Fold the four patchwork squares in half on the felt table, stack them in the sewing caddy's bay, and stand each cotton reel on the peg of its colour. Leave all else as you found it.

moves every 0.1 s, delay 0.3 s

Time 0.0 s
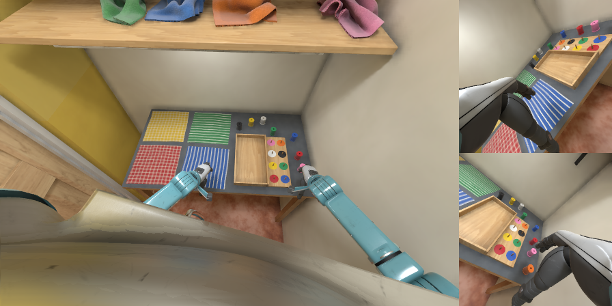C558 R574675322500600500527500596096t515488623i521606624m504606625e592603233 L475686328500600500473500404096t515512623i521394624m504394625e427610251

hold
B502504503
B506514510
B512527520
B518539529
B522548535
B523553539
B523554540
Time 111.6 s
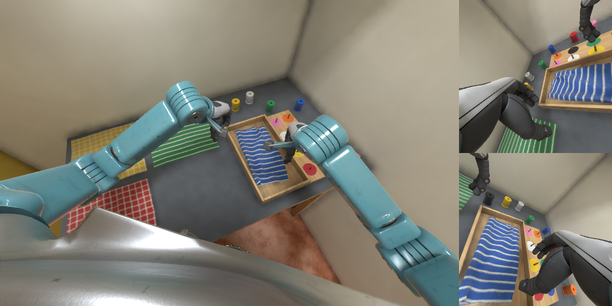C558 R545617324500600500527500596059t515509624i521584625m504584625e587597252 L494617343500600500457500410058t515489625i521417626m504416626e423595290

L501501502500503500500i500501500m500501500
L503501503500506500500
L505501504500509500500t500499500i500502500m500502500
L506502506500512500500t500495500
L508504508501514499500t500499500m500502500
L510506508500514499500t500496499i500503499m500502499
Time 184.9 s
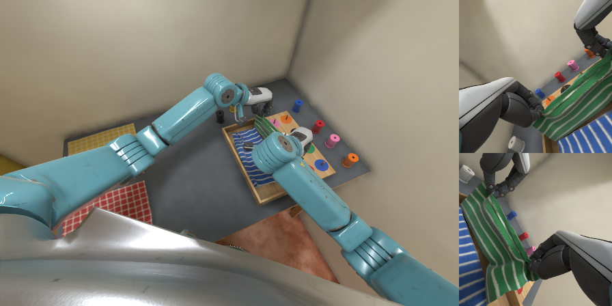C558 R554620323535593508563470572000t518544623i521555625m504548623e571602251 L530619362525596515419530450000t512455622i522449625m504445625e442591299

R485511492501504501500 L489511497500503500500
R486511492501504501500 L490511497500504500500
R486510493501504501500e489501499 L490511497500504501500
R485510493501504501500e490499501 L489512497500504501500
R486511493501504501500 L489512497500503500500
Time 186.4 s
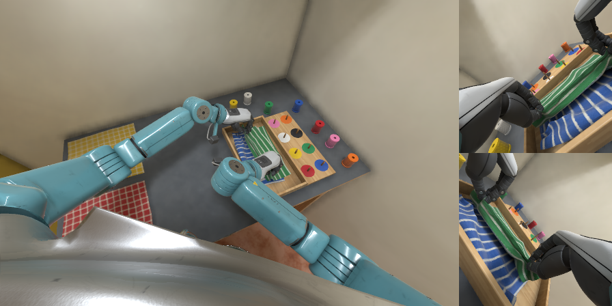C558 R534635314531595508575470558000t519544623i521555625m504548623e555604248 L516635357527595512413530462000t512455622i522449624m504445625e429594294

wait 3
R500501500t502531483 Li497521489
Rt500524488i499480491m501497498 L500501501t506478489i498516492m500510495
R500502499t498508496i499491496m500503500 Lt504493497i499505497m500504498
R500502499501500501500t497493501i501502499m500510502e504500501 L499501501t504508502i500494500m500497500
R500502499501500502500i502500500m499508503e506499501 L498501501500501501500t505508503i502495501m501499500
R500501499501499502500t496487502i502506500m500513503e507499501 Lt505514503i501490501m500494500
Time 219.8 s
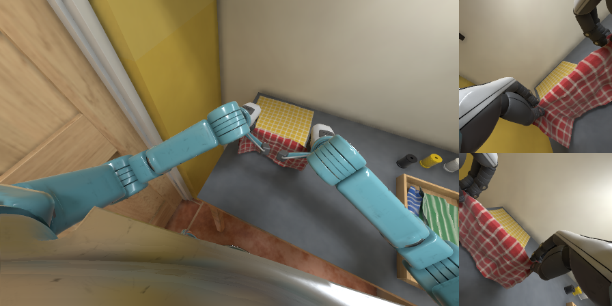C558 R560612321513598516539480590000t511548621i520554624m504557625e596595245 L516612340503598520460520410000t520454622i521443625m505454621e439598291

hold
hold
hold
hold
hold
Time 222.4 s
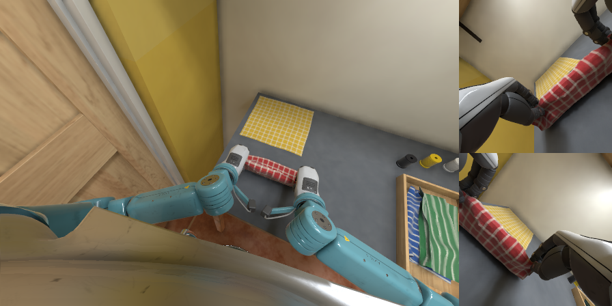C558 R553631302518593532534464587000t511547621i520554624m504557625e597601225 L509631319507593536466536413000t520454622i521443625m505454621e426606270

R494512485 L494512486
R494511486 L494511486
R496510488 L495509488
R496508491 L496508490
R497505494 L497506494
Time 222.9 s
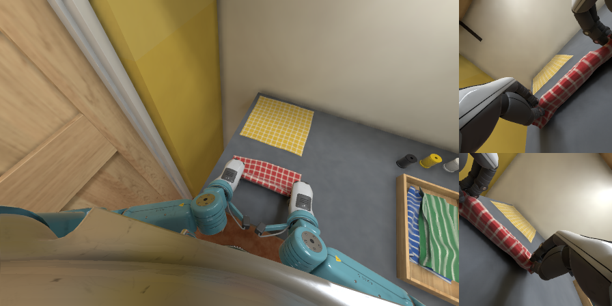C558 R550637294518593532534463587000t511547621i520554624m504557625e596603219 L506637312507593537466537413000t520454622i521443625m505454621e421607265

R498503496 L498503497
L499501499
hold
hold
R501497502 L501497502
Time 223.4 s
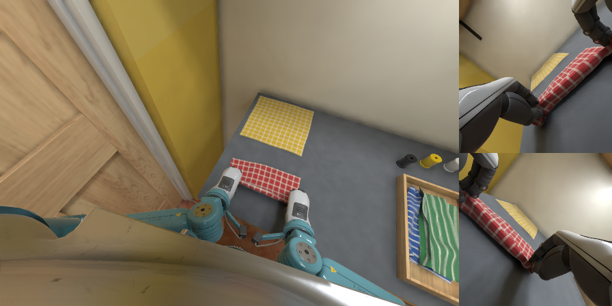C558 R549640291518593532534463587000t511547621i520554624m504557625e595603215 L505640308507593537466537413000t520454622i521443625m505454621e419607261

R502492505e504498507 L502493505
R504485510498500501500 L504485510498499501500
R505480514497499501500 L505479513497499502500
R506476517496499501500 L505476515496499502500e512499518
R506475517496500502500 L505474516496499502500
R505473517496500502500 L505473517496499502500
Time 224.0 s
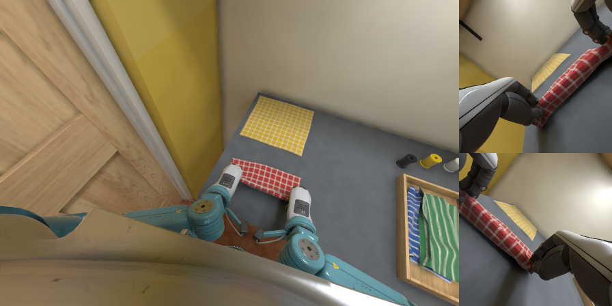C558 R549637293518593531534464587000t511547621i520554624m504557625e596603218 L505637310506593536466536413000t520454622i521443625m505454621e421607263

R504473517496499502500 L505473516496499502500
R504473517495499502500 L504473516496499503500
R503473517494500502500e498495528 L503472516495500504500
R502472516495500501500 L502472515495500503500
R501471515496499501500 L501472514496499502500
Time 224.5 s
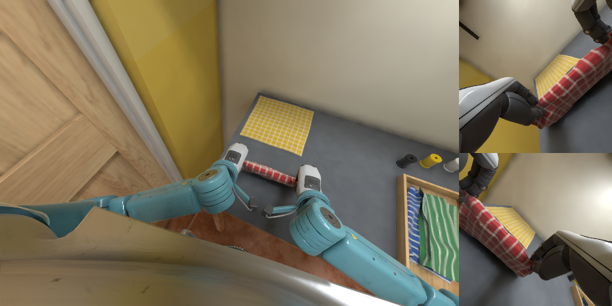C558 R552624301514596525534472590000t511547621i520554624m504557625e596601227 L508624318502596529467528410000t520454622i521443625m505454621e429606272

R501472512497499501500 L500473511497499502500e516491520
R501474510498499501500 L500474509498499501500
R500481508 L499480507
R499488505499500500500 L499488504499499500500
L500494502
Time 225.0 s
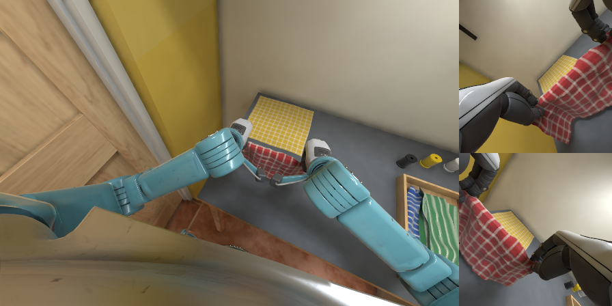C558 R553609309512598517533480592000t511547621i520554624m504557625e594598241 L508610325497598521466519408000t520454622i521443625m505454621e438603282

R500498501 L500498501
hold
hold
hold
B501499498
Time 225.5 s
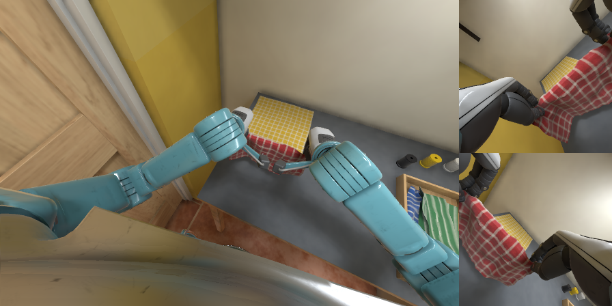C558 R553604311511598515533482593000t511547621i520554624m504557625e592597246 L508604327496598520467518407000t520454622i521443625m505454621e442601286

B502497491
B504494480
B506491468
B508487458
B510484449
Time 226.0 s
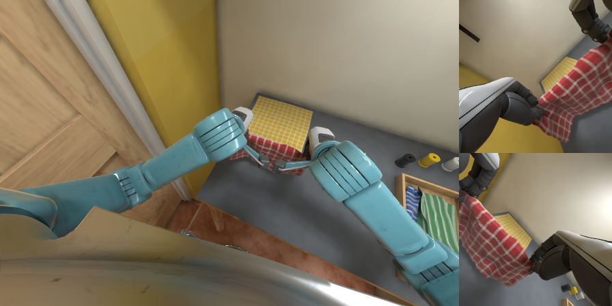C558 R553604311511598515533482593000t511547621i520554624m504557625e593597246 L508604327497598520467518407000t520454622i521443625m505454621e442601286

B512481441
B513479433
B514478428
Li498525488 B514477424
Ri500480490 B515476422
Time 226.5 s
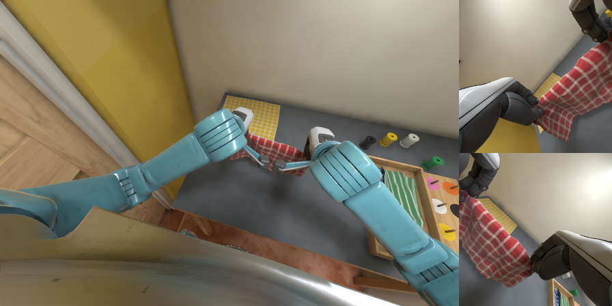C558 R553604311511598515533482593000t511547621i520554624m504557625e593597246 L508604327496598520467518407000t520454622i521443625m505454621e442601286

B515475421
Lm500503498 B515475423
Ri500480490 B514476425
B513478429
B512480435
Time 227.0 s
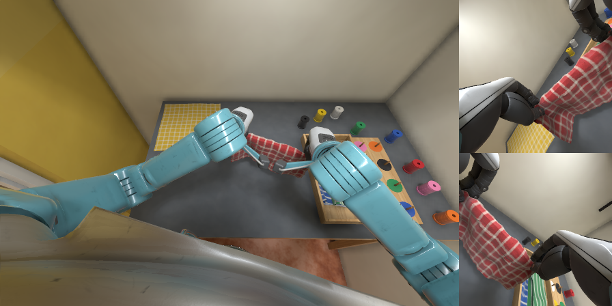C558 R553604311511598515533482593000t511547621i520554624m504557625e593597246 L508604327496598520467518407000t520454622i522444625m505454621e442601286

B511483443
B510485451
B508488460
B506491471
B504495482
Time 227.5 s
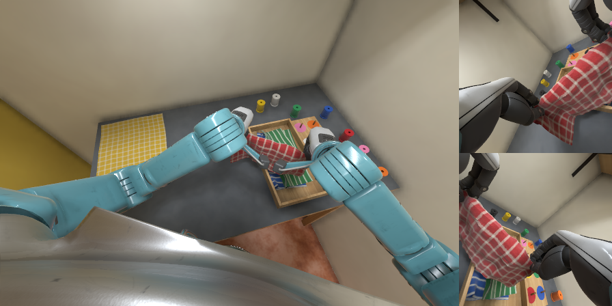C558 R553604311511598515533482593000t512547621i521555624m504556625e592597246 L508604327496598520467518407000t520454622i522444625m505454621e441601286

hold
hold
hold
hold
hold
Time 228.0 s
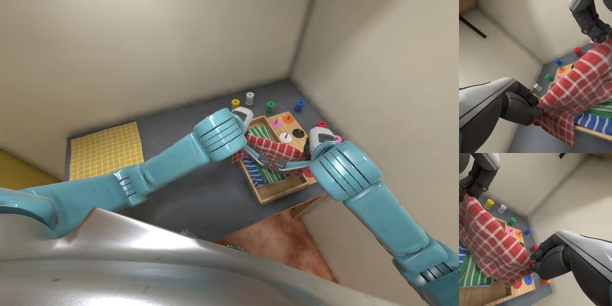C558 R553604311511598515533482593000t512547621i521555624m504556625e592597246 L508604327496598520467518407000t520454622i522444625m505454621e441601286

hold
hold
hold
hold
L500500501
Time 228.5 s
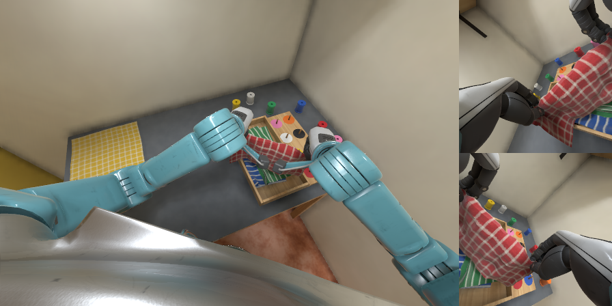C558 R553604311511598515533482593000t512547621i521555624m504556625e592597246 L508604327496598520467518407000t520454622i522444625m505454621e442601286

L501500502500501500500
R501500501500501500500 L502499504500502500500
R502500502500502500500 L503499506500503500500
R503499502500503500500 L504499508500503500500
R503499502500503501500 L505499510500504500500
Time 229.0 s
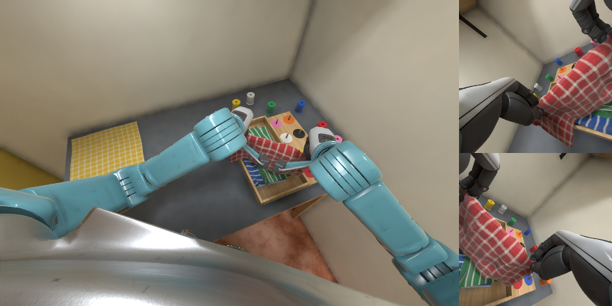C558 R553604311511598515533482593000t512547621i521555624m504556625e593597246 L508604327497598520467518407000t520454622i522444625m505454621e442601286

R503499503500504501500 L506499512500506500500
R504500504500505501500 L507499514500507500500
R504499504500505500500 L509500517500508500500
R504499504501506500500 L510499518500509499500
R505499505501507500500 L511499519501510499500
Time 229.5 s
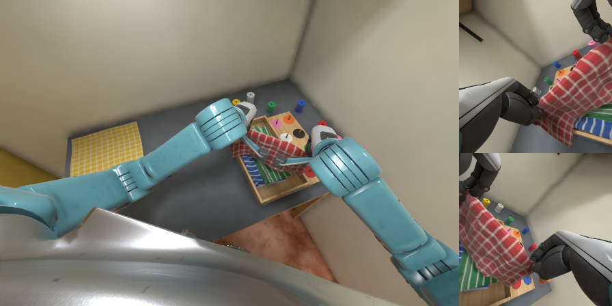C558 R554603312511598515538482591000t512547621i521555624m504556625e592597247 L511603332498598520460517410000t519454622i522444625m505454621e441600289

R504500505500508501500 L512499519501510500500
R503499506500508501500e482508501 L513499520500511500500
R503499506501508500500e471514496 L514500519500511499500
R502500504500508500500e467515494 L513500518500512499500
R501500504500509500500e469512496 L514500518500512500500
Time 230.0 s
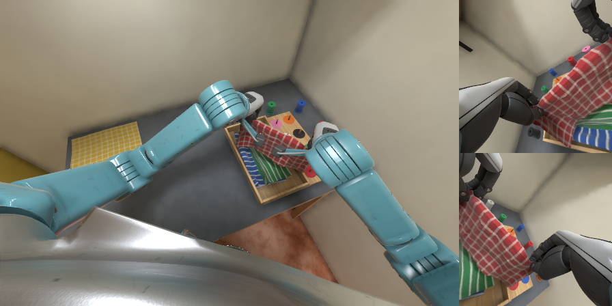C558 R556603314512598514547482587000t512548621i521555624m504556625e589597249 L516603340501598520448518417000t519454622i522444626m505454621e442596293

R500501504500509500500e470509499 L515500518500512500500
R499501504500510499500e471507500 L516500518500512499500
R499501504500511499500e471504501 L518500518500514499500
R498501505501512499500e471502502 L520501519501516499500
R498502506501513500500e472500503 L521502520501517499500
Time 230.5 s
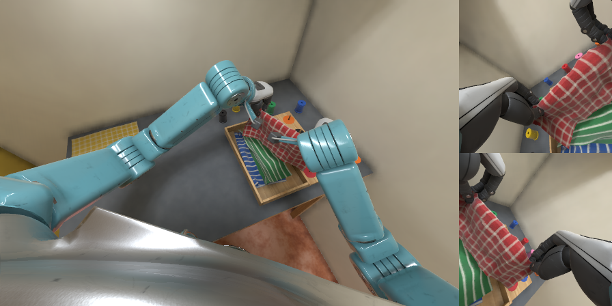C558 R557603317513598512561483578000t513548621i521555625m504556625e574603247 L524603351505598519430517431000t519454622i522444625m505454621e444591300

R497502506501513500500e474499505 L522502520501516499500
R497503506500513499500e477497505 L521503518500516499500
R498504505500512499500e481497504 L519505516500515500500
R498504504501510499500e486497503 L515504513501512499500
R499506503501508499500 L510506509501509499500
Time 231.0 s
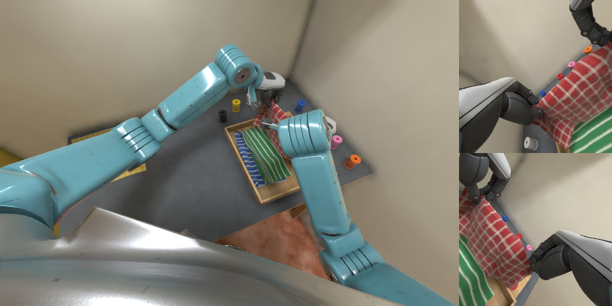C558 R556604319516598509576482563000t513548621i521555625m504556625e559604249 L534604361511598518414519452000t519454622i522444626m505454621e449583306

R499511501502505497500e501501499 L505511504501506497500
R498515500502503496500e508502497 L501516501501504496500
R496518498502501496500e512503496 L498521499502502495500
R493518498503501496500e511503495 L496520499502501495500
R489517496502500497500e506503495 L489518496501500496500
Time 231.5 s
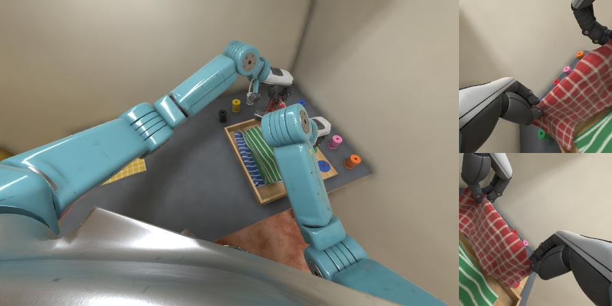C558 R556607321520598508585479549000t513548621i521555625m504556625e553603250 L541607367517597516407521470000t519454622i522444626m505454621e456578309

R485514494502499498500e500503494 L483514494501499497500
R482512492501498498500e497503494 L479513491501498498500
R481512492e496503494 L478512491500498498500
R483512492501498500500e498502494 L479511492500498499500
R484512493502497501500e501502494 L480511492
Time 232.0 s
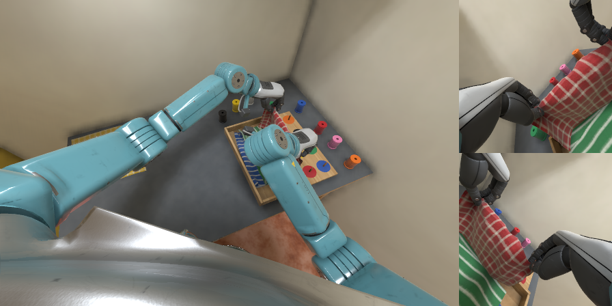C558 R551615320526596512584472547000t513547621i521555625m504556625e557605247 L538616365524595518408528472000t519454622i522444625m505454621e450585305

R484511493502497502500e504502495 L481511492500498500500
R484511493503497502500e505502497 L481512492
R485511493503497502500e505502497 L481512493500498500500
R485512493502497502500e503501498 L481511492500498500500
R485512493501497502500e501500499 L482510492500498500500
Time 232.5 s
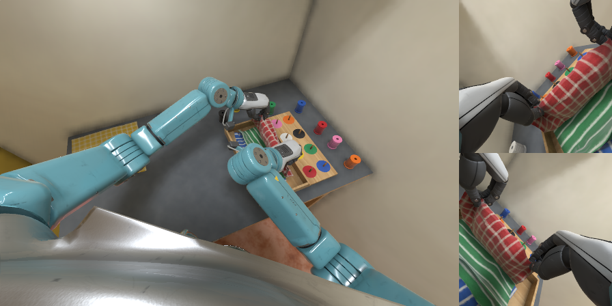C558 R542622316525596515581470550000t513547621i521555625m504556625e557606245 L527622361525595519410530469000t519454622i522444625m505454621e439591299

R485511494501498501500 L482510493500498500500
R487510495e498500500 L484510494
R488509495500499500500e499500502 L486509495499499501500
R491508496500498500500e500500501 L489508495
R492507497e499500500 L491507496500499500500
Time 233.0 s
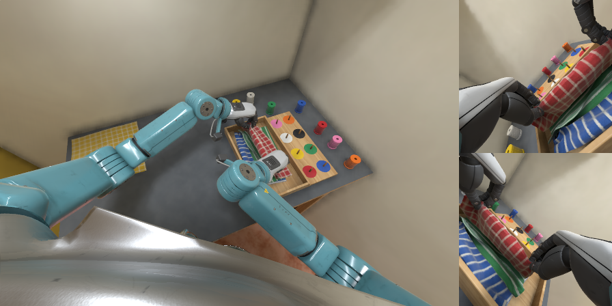C558 R534628313522595520580471553000t513547621i521555625m504556625e558607243 L517628357524595520411530466000t519454622i522444625m505454621e430595293

R493506497e498499500 L493506497
R494504498e498500501 L494504498
R496503499e499500500 L496503499
R498502499 L498502499
L499501500
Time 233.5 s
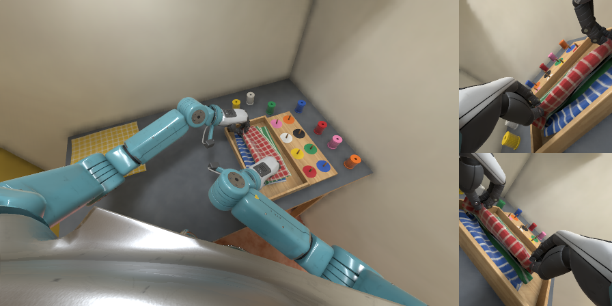C558 R529632310522595521579470554000t513547621i521555625m504556625e557606244 L512632354524595520411530464000t519454622i522444626m505454621e425596290

hold
hold
hold
R500501500501500500500 L500501499500500499500
R499502500502500499500t506526485 L499502499501499498500i497524488
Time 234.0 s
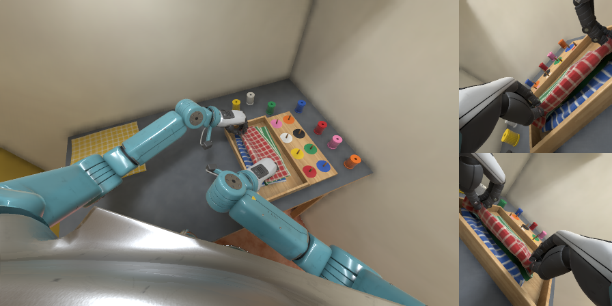C558 R528633310522595521579471554000t513547621i521555625m504556625e556606244 L510633354523595520411530464000t519454622i522444626m505454621e424596289

R499503499502499498500t505518491i499484493m500491496e502499502 L498503499501499498500t500479490i497519492m500501500
R498503499502499498500t503501499i500495498m500498499e503499503 L498503500501500498500t498496498i498508497m499494503
Rt502488503i500503500m500503500e503499502 Lt497510502i500498500m499487504
R500501500501500501500t502488503i499503501 L500501500500500500500i502500500m499488505
R501500500499500503500t503482503i499509501m500508500 L501499500499500502500t496517502i502495500m500483504
R501499500498500505500t501492502i500504501m500503501 L501499500498500504500t498507501i501498500m500495501
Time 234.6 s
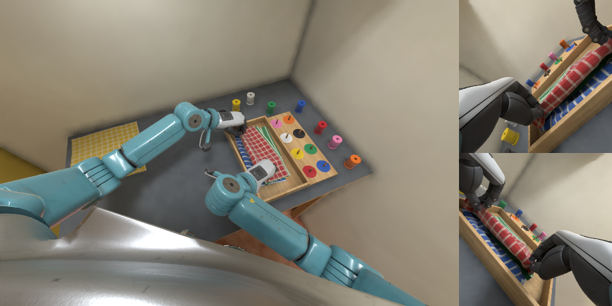C558 R528634310523594523577468554000t513547621i522555625m504556625e557606244 L510634354526594522412532464000t518454622i519443626m505454621e423597288

R501498501497499507500t500492500i500507500m500507500 L501498501497500507500t499508500i500494500m500494500
R501497500496498509500t500499500i500502500m500502500e501504490 L501497501495501509500t500501500i500498500m500500499
R502496500495497512500t500494500i500507500m500507500 L502495501492501511500t500506500i500493500m500495500
R501495500494496514500 L501495501491501512500t500506500i500493500m500494500
R498496499494495515500t500496500 L498496500490500513500
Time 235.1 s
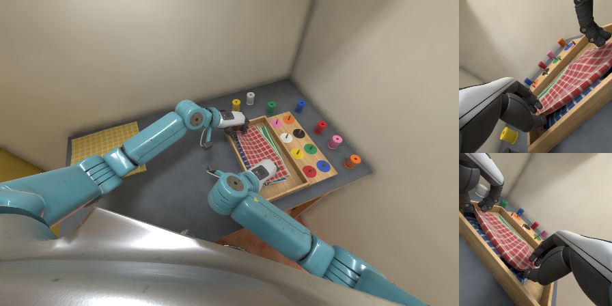C558 R528634310517596522579474555017t515530625i521562626m504562625e558606244 L510634354521596519411527463015t515469625i521439626m504437626e425596290

R493497497495495516500 L495497498490500513500i500497500
R490498496497495514500 L489497496491500511500
R490497495498494510500t500498500i500501500m500501500 L486496494493499508500t501501500i500499500m500499500
R494493496499493505500i500502500m500502500 L483493491497496504500t501502500i500498500m500498500
R500489496500491501500 L483488488499492500500
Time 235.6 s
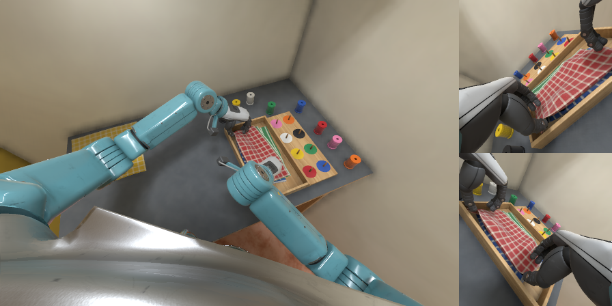C558 R526632309491599512578499562029t515525625i521569626m504569625e560608239 L508632353500600503408501462030t515476624i521431626m504431626e431590298

R502485495501490499500t500496500i500504500m500505500 L483485486501488498500t500505500i500496500m500496500
R503484495502489498500t500498500i500501500m500502500 L485484485501485498500t500502500i500498500m500498500
R505485496502490497500t500494500i500506500m500506500 L487486485501485498500t500506500i500494500m500494500
R507487497501491497500t500498500i500501500m500501500 L489487485501485498500t500502500i500498500m500498500
R510489498500492496500t500493500i500507500m500506500 L490489485502486497500t500507500i500494500m500494500
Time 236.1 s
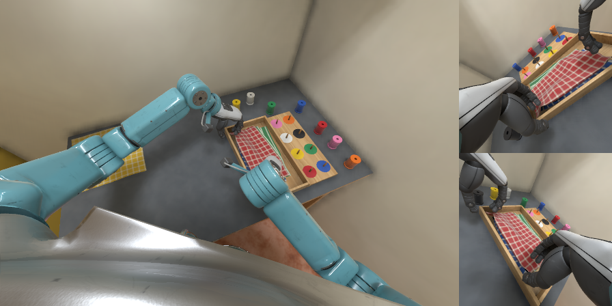C558 R523627306481598509568507573034t515523625i521572626m504572626e563609237 L500627348494600497412494453034t515478624i521428626m504428626e424590297

R512489500500492494500t500499500i500501500m500501500 L491490485502485498500t500502500i500499500m500499500
R514490502500492493500t500494500i500506500m500506500 L494490485502485498500t500507500i500494500m500494500
R514491503499492494500t500499500i500501500m500501500 L496491485502485498500t500501500i500499500m500499500
R515492504500492494500t500493500i500506500m500506500 L499492485502486498500t500506500i500493500m500493500
R514492505500492495500t500498500i500501500m500501500e517493508 L501493485502486499500t500501500i500498500m500499500
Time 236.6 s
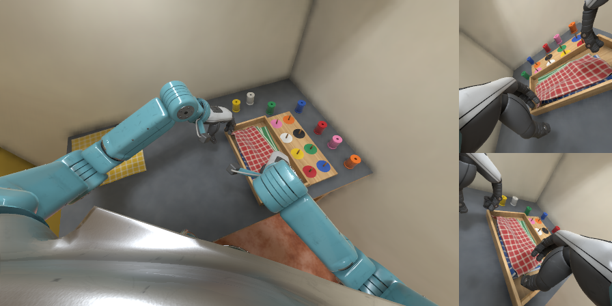C558 R528620305487599508556501583046t515516625i521578626m504578626e570607239 L494620340499600500428499431047t515484624i521422626m504422626e417593290

R514493506500493495500t500493500i500506500m500506500 L502494486502486499500t500507500i500493500m500493500
R515494506500493495500t500498500i500502500m500502500 L502494486502486499500t500502500i500499500m500498500
R514495505501494495500t500493500i500507500m500507500 L503495487502488499500t500507500i500494500m500493500
R513496504501494496500t500498500i500502500m500502500 L503497488502489499500t500502500i500498500m500498500
R510497504501495497500t501493500i500507500m500507500 L503498491501491500500t500507500i500493500m500493500
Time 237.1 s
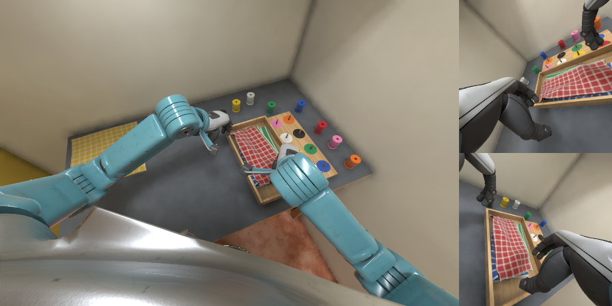C558 R535616307496600506543496590056t515511625i521582626m504582626e578604243 L494616333502600504449504414057t515489624i521417626m504417626e418598284

R508498504500497498500t501497500i500503500m500503500 L503498493501494500500t500503500i500497500m500498500
R505499503500498499500t500493500i500507500m500507500 L502499495501496500500t500507500i500494500m500494500
R504500502 L501500497500497500500
R502500500 L501500498
hold
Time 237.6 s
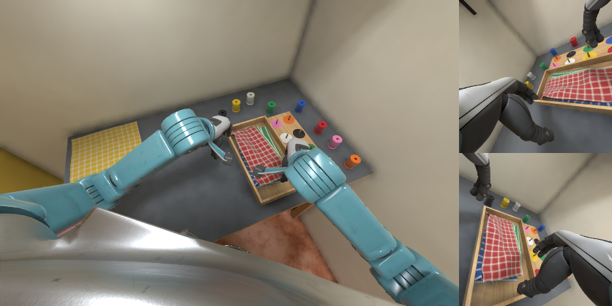C558 R542614310502600507534492594071t515504625i521590626m504590626e584602243 L495614327503600507465508407072t515496625i521409626m504409626e423602280

hold
hold
B500501503
B499503511
B498506522
B497510534
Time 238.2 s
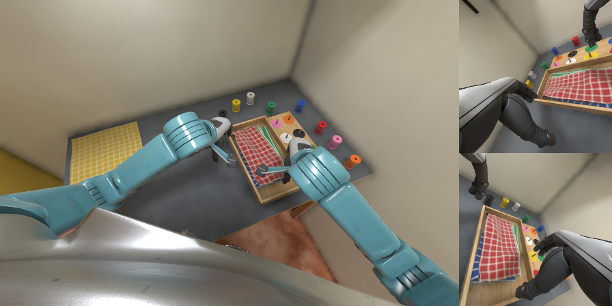C558 R543614310502600508533492594080t515499625i521594626m504594626e585602243 L496614326503600507468508406080t515501625i522406626m504406626e425602280

B496513545
B496515554
L499500500 B495517562
B494518569
B493520574
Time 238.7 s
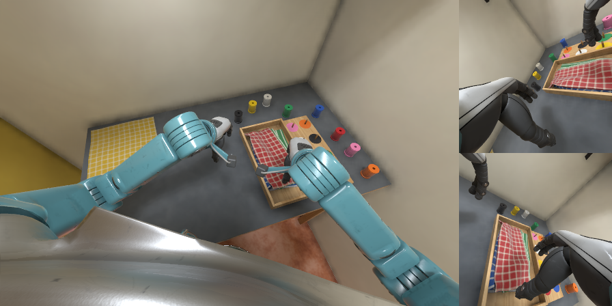C558 R543614310502600508533492594080t515499625i521594626m504594626e583602245 L495614326502600507468508406080t515501625i522406626m504406626e422602278

B493521576
B493521577
B493521577
B494520575
B494519570
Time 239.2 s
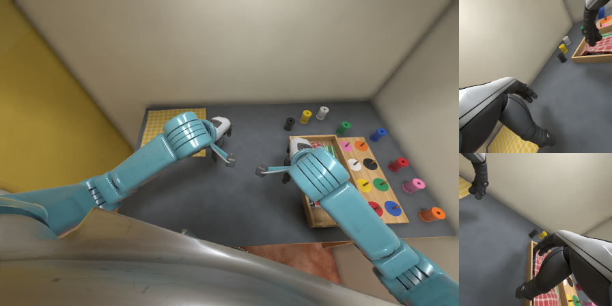C558 R543614310502600507533492594080t515499625i521594626m504594626e585602243 L495614326503600507468508406080t515501625i522406626m504406626e424602279

B495517564
B495515556
B496513547
B497511537
B498507526
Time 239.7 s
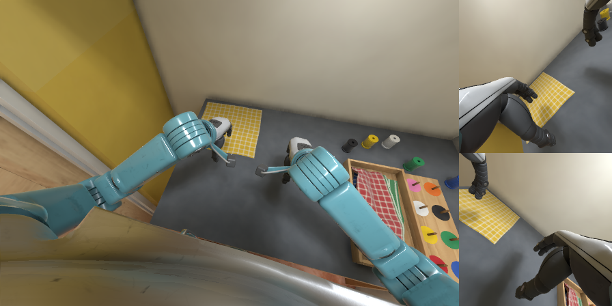C558 R543614310502600507533492594080t515499625i521594626m504594626e585602243 L496614326503600507468508406080t515501625i521406626m504406626e425602279

B499504515
hold
hold
hold
hold
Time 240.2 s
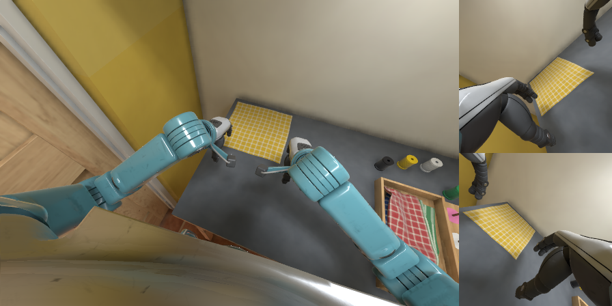C558 R543614310502600507533492594080t515499625i521594626m504594626e585602243 L496614326503600507468508406080t515501625i521406626m504406626e425602279

hold
R502502513499500500500m500498500 L502502513499500500500t500498500m500501500
R504503525497500501500t501502500m500499500 L505503526497501501500t500496501i500501500
R504505531497501501500t501515501i499492501m500495500 L506505532497501501500t501484501i499509501m500505500
R504506531497501501500t500503500i500497500 L506506531497501501500t500497500i500503500m500504500
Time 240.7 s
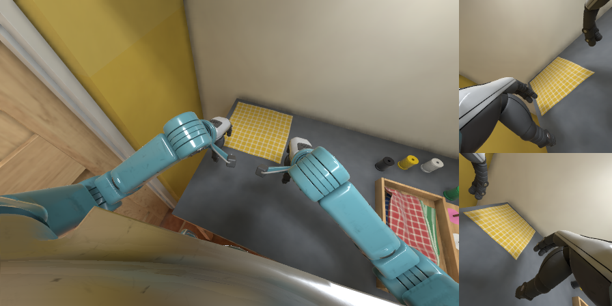C558 R543614310502600507533492594080t515499625i521594626m504594626e585602243 L496614327502600507468508406080t515501625i521406626m504406626e425602280

R504507529497500501500t500502499 L505507529497500501500m500504499
R505507529497500501500t500499499i500501499m500496500 L506507530497500501500t500502499i500499499m500504500
R505509529497500501500i500499499 L506508530497501501500i500501499
R505509529497500501500t500504500i500498500m500496500 L506509529497501501500t500497500i500502500m500504500
R505510528498501501500i500496500 L506510528497500501500t500497500i500504500
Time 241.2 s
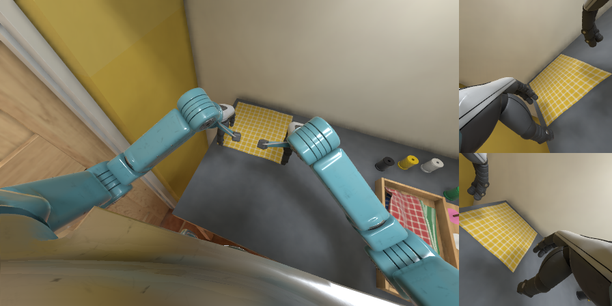C558 R545617326501600501534499594070t515505625i521591626m504589626e582599251 L498617342500600501467501406070t515495625i521410626m504411625e430599287

R505510527498501502500t500504500i500495500m500496500 L507511527497500501500t500493500i500505500m500503499
R506511526497500501500i500496500e496489516 L507512526497500501500t501482498i500512499m500506499
R505512526497500501500t500504500i500496500m500496500e495488516 L507512526498500501500t500498500i500502500m500504500
R505514526497500501500t500504500m500498499e493488516 L507513526498500501500t500498500i500503500m500502500
R505515525497500502500t500512499i500492499m500495499 L507515525497501501500t499504500i500501500m500502500
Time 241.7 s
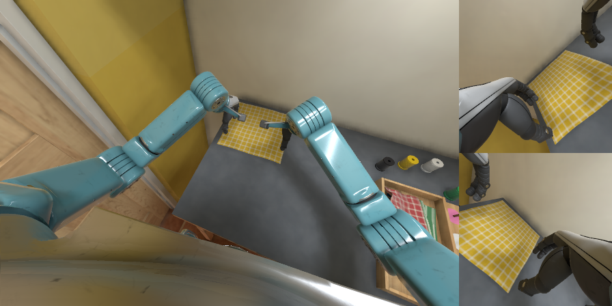C558 R547623340498600495535505594060t515509624i521586626m504584626e578595259 L501623357498600495466494406059t515489625i521415626m504416625e437595294

R506517525497500501500t500501500i500498500m500498500 L507517525497501501500t500498500i500503500m500501500
R506518525498500501500t500502500i500496500m500497500 L507518525497500501500t500491499i500506500m500502500
R506519524498501501500t500505500i500496500m500497500 L508519524497500501500t500499500i500501500m500500501
R505520522497501502500t500501500i500498500m500498500 L507520522497500501500t500493499i500505499m500503500
R503518515t500503500i500498500e491483515 L505518515t500503500i500499500
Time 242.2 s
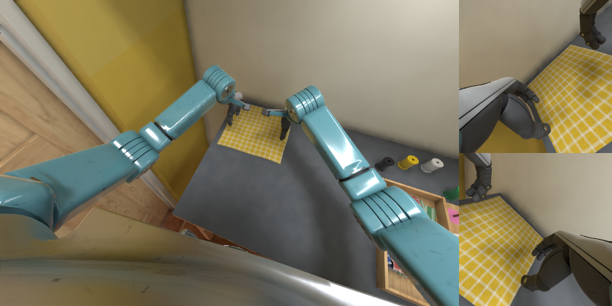C558 R550631353497599489534512593048t515517624i521580625m504579625e574588268 L505631370496599489465488407049t515484624i521421625m504420625e446589301

R503515508499500500500t500498500e497489509 L502515507499500500500i500499500
R502512502e500495504 L500512502i500499500m500501500
R500510500e500498502 L500510500
R500507500t500499500e501498501 L500507500
R500505500e501498501 L500506499
